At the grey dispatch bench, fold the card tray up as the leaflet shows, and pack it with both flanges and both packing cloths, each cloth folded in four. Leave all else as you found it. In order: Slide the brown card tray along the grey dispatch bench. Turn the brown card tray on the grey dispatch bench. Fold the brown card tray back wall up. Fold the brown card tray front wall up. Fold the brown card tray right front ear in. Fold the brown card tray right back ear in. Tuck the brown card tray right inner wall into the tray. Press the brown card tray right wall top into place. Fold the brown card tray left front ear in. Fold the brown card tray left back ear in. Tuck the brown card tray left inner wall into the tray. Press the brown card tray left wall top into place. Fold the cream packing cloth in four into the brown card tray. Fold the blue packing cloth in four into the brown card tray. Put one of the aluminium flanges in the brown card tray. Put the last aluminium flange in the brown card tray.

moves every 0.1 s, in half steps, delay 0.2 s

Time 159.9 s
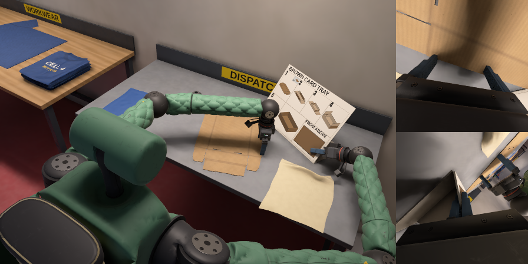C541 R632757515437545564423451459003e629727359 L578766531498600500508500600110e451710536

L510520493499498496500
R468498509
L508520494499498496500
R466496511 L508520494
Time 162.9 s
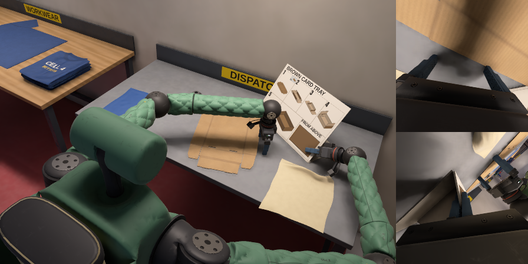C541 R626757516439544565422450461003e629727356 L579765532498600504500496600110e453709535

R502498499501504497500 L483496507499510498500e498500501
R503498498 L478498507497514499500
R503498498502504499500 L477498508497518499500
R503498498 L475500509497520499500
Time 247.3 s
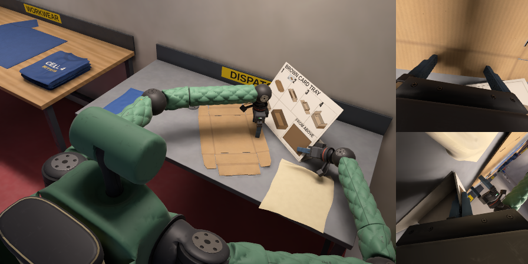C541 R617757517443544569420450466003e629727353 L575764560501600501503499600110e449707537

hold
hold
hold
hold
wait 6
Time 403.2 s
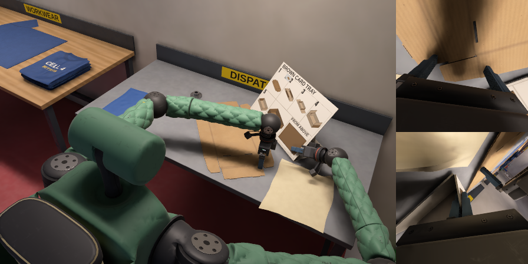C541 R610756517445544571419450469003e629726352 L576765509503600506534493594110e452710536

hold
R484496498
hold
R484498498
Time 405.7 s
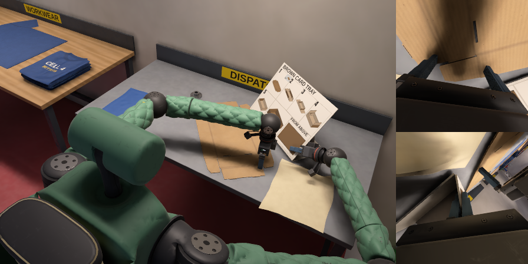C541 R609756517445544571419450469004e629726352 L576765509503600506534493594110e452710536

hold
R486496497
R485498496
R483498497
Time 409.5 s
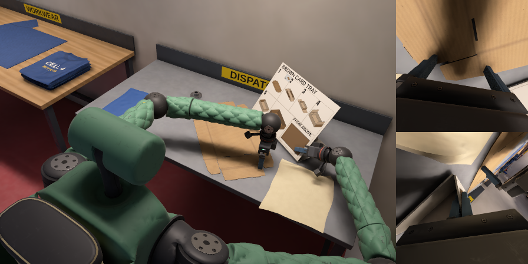C541 R614756516444546569419451467003e629726352 L576765508502600503535496594110e452711535

R506496501
R506496501
R503494501
hold
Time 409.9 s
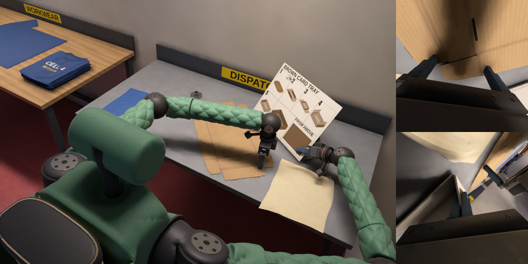C541 R616756516444546569419451467003e629726352 L576765508502600503535496594110e452711535

hold
L496524505512500497500
L496514505509500496500
L495500503506500498500
L494486502502500499500
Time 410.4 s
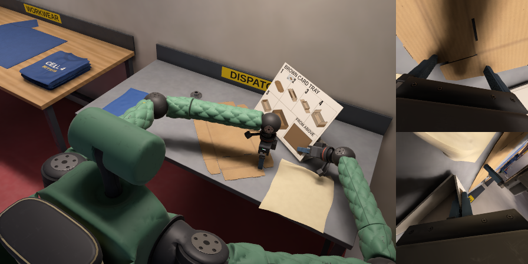C541 R617756516444546569419451467003e629726352 L576766508501600503535497594110e452711535

L494472499500500500500
L493466497499500498500e504486499
L492474496497500499500
L487484499
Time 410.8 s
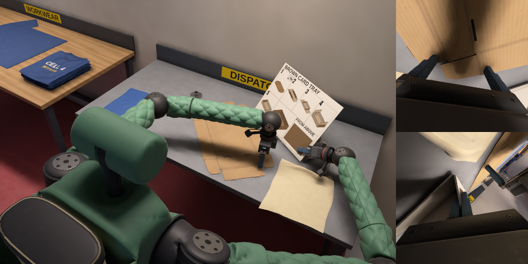C541 R617756516444546569419451468003e630726352 L576763509500600501535499594110e452710536

L479490502500496500500
L470492506500492500500
L453492509500486500500
L438492512500482500500
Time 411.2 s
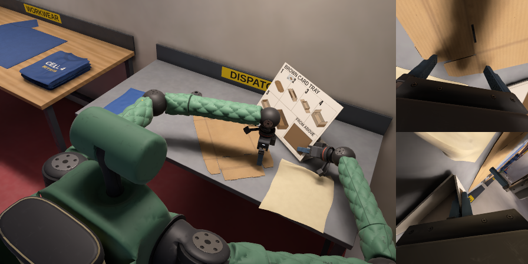C541 R617756516444546569419451467003e630726352 L573760508500600500534500594110e450708537

L423494515500478500500
L414494519500474500500e428506522
L405496523500470500500
L396496524500468500500
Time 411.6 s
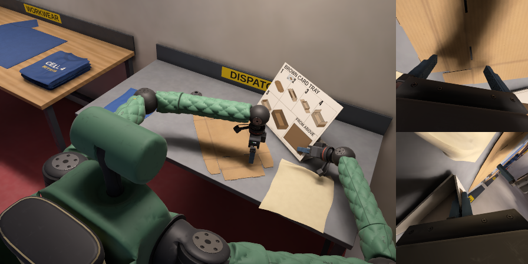C541 R617756516444546569419451467003e630726352 L561759511500600500521500598110e438709541

L391496524498468501500
L398496524498468501500
L415498521498474501500e428502507
L435498514500480500500
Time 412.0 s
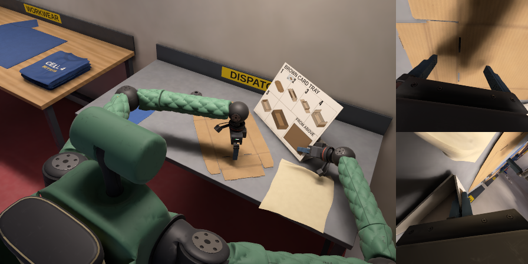C541 R617756516444546569419451467003e630726352 L540758516501600500499500600110e417710546

L466498506501490502500
hold
hold
L497498499
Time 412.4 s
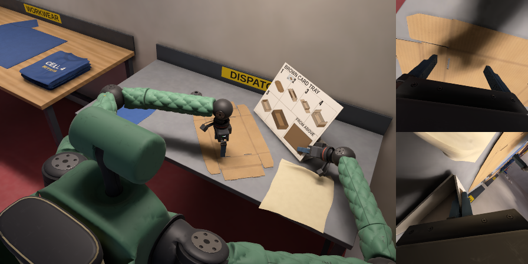C541 R617756516444546569419451468003e629726352 L526758519500600500483500599110e403709547

hold
hold
hold
L497496499
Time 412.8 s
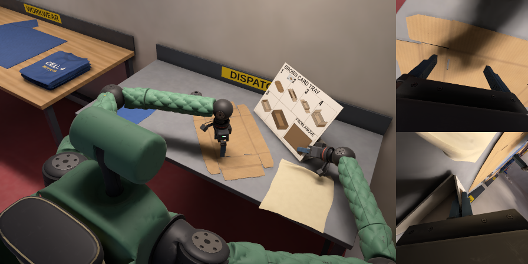C541 R617756516444546569419451467003e629726352 L526758520500600500484500599110e403709547

hold
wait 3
R495494496 B502500500
R493494493 B504500500
R492496491 B505500500
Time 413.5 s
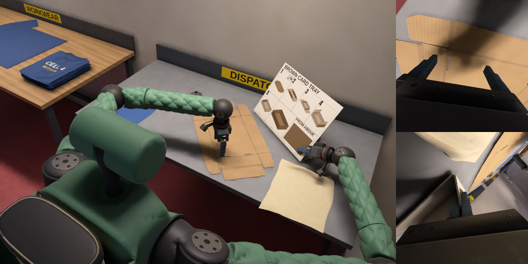C541 R617756516444546569419451468003e629726352 L526758520500600500484500599110e403709547

R489496488 B507500500
R487494484 B509500500
R486494483 B511500500
R484496479e502496496 L497498499 B512500500
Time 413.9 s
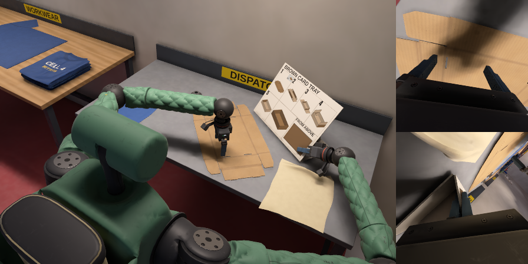C541 R617756516444546569419451468003e631726352 L527758521500600500484500599110e404709549

R483496478e502496492 B513500500
R483492475e499506491 B514500500
R479494476e498508489 B515500500
R481494474e498506487 B516500500
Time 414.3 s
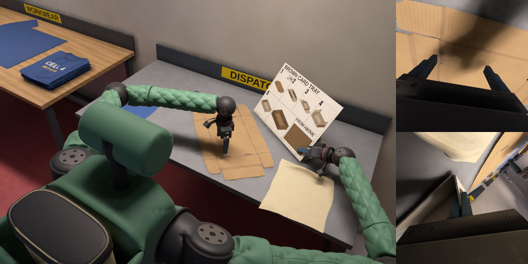C541 R617756516444546569419451468003e634724351 L530758526500600500484500599110e407709553

R479494473e498506487 L497498499 B516500500
R479494473e498506487 B516500500
R478496471e498506487 B516500500
R480494470e498504487 B517500500
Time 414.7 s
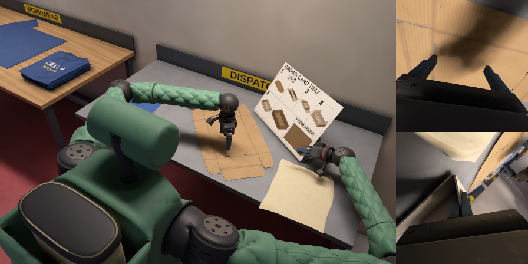C541 R617756516445546569419451468003e638723351 L534758531500600500484500599110e411709559

R481496474e497508492 B516500500
R482494476e497508492 B515500500
R482494476e497508492 B515500500
R483492478e497508492 B513500500
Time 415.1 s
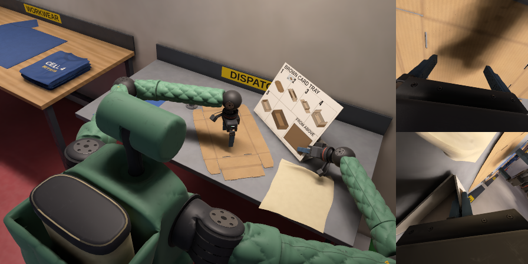C541 R617756516444546569419451467003e642721351 L538758537500600500484500599110e414709564

R484494479e497508492 B512500500
R485494481e498508497 B510500500
R487494484e498508501 B509500500
R489494488e498510504 B508500500
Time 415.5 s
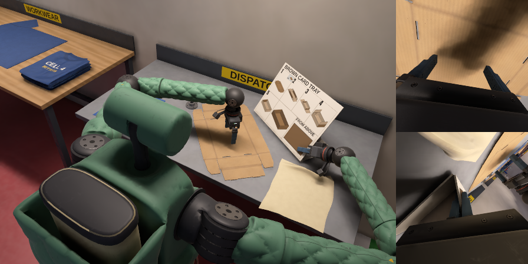C541 R617756516444546569419451468003e645720351 L541758542500600500484500599110e418709569

R492494491e498510504 B506500500
R494496494e498510508 B503500500
Re501510512
hold
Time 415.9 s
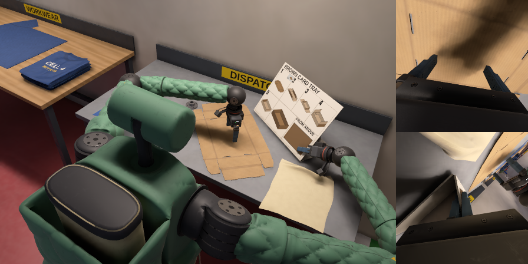C541 R617756516444546569419451467003e646720352 L543758545500600500484500599110e419709572

hold
hold
R508496497504498499500 L498508501
R520494494504496499500 L497518499
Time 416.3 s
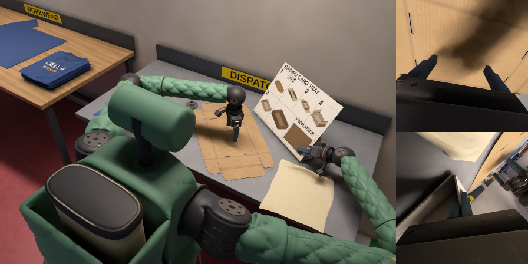C541 R617756516444546569419451467003e646720351 L543758545500600500484500599110e420709572

R533492492503494501500 L497524499
R539490491503492501500 L497526499
R543490493504492499500 L497524499
R543492493504492499500 L497518499
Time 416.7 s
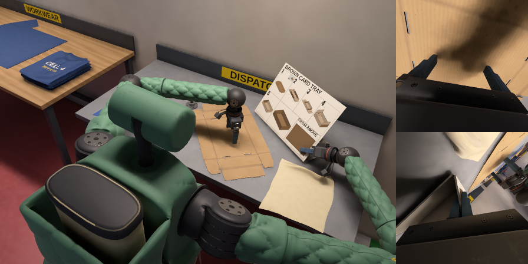C541 R622756515442546567420451465003e646720352 L543762545500600500484500599110e419711572

R543494493503492501500 L497512499
R544492494503492501500e503506529 L497508499
R544492497503490501500 L496506498
R544492497504490499500 L494506492500500500500
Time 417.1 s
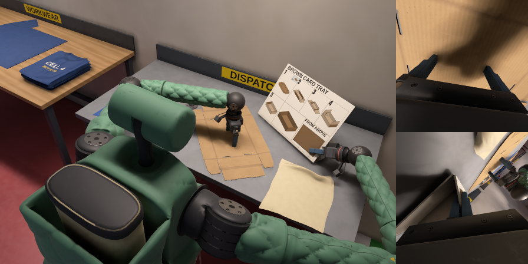C541 R631755513437546563423451459003e646722353 L543766545500600500484500599110e419714572

R544494497504492499500 L489508483500504500500
R544494497503492501500 L482508473500506500500
R542494498503492501500 L476508468500508500500
R543494500504490502500 L471506467500510500500
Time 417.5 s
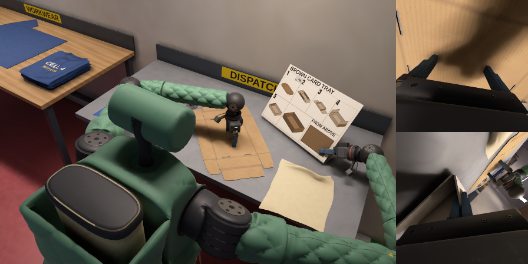C541 R642755512433546557426452453003e647722358 L542766543500600500485500599110e419714572

R549494501504490502500 L464506464500516500500e487504499
R551494504504490499500 L460506465500518500500e483500499
R555494507504488499500 L453506466500522500500
R556494508503488501500 L448506465500524500500
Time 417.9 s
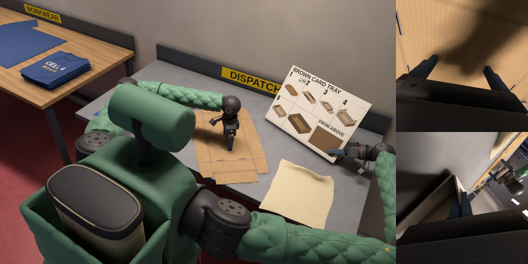C541 R652755512427546551431451447003e647723365 L537766537501600500492500600110e415714572

R556496508503488501500e498500580 L449506467499524503500
R555494507503488501500e497494582 L450508468499524503500
R550494507503490501500e494502585 L451506470500524500500
R544496509503492501500 L450506471500524500500
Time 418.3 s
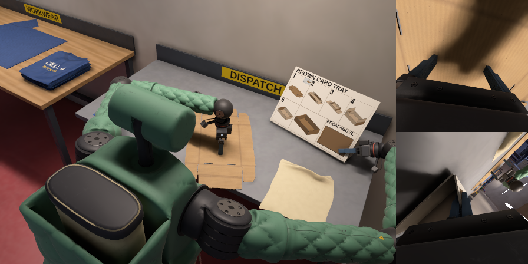C541 R665755513423546544437451440003e647723377 L527766530500600500508500600110e408713572

R536496507503492501500 L451506473500522500500
R525496505503494501500 L452506474500522500500
R514496503503496501500 L453506476500522500500
R507496500 L453506476501522502500
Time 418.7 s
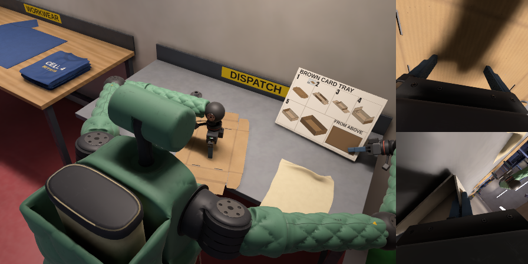C541 R675755515420546537442451435003e646722390 L518766525501600500524500597110e400713571

R500498500 L451506477501524502500
L451506480500524500500
R496500501504500502500 L452506482500522500500
L458506484500518500500
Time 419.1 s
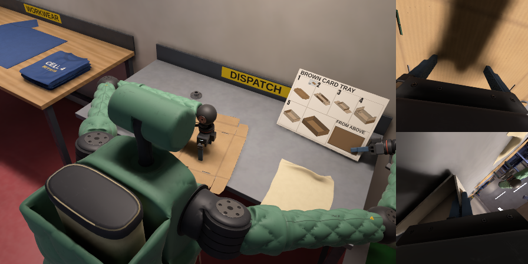C541 R678756515419547536443451434003e645722393 L509766520500600500539500592110e393712570

R497500499 L465506487500516500500
L473506492500512500500
L482508495501508502500
L491508497
